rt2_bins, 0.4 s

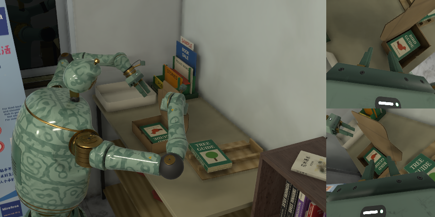R 571 -81 1031, 39 71 -59, 81 -57 -14, 35. L 592 264 965, 46 -49 -74, -68 -73 6, 44. Base. Camera -211 -1496 1877, 41 79 -46, 89 -45 2

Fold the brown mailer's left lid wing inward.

0 148 130 142 146 104 177 174 146 133 140 120 115 89 153 128 128 128
